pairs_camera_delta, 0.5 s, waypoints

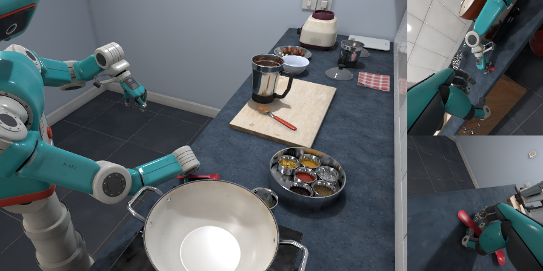R -48 126 926, 1 78 62, 10 -62 78, 5, tips 11 20 71, 12 39 72, 4 29 46, -7 27 41, -14 26 37. L -193 -73 886, 0 80 60, -85 -31 42, 16, tips 10 -13 72, 11 -48 73, 4 -29 49, -6 -27 43, -14 -26 39. Camera 655, 0 -80 -60

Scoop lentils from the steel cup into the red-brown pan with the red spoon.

R: position x=-1 y=-6 z=-4 rotation rx=+0.0 ry=+0.2 rz=+0.2 grip=-5 thumb thumb_x=+0 thumb_y=+4 thumb_z=-1 index index_x=+1 index_y=-4 index_z=-1 middle middle_x=+0 middle_y=+0 middle_z=-2 ring ring_x=+0 ring_y=+0 ring_z=-2 little little_x=+0 little_y=+0 little_z=-1 | L: position x=+0 y=+0 z=+0 rotation rx=-0.1 ry=-0.1 rz=+0.0 grip=-1 thumb thumb_x=+1 thumb_y=+0 thumb_z=+0 middle middle_x=+0 middle_y=+0 middle_z=+0 little little_x=+0 little_y=+0 little_z=+0
